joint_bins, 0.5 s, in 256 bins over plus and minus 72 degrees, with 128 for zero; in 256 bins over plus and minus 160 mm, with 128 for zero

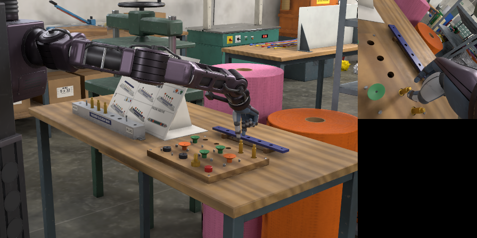R joints 112 97 -127 71 113 -42 -34, 374 -600 81, 0 1 -100, 100 -5 0, 12, tips 13 22 105, 13 57 106, 5 36 62, -8 34 55, -18 33 50. Torso joints 638. Base. Camera -1039 -1154 550, 85 46 -27, 48 -88 0

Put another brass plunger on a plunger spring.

128 128 128 128 129 128 127 36 128 128 128 128 128 128 128 128 128 128 128 128 128 128 128 128 128 128 128
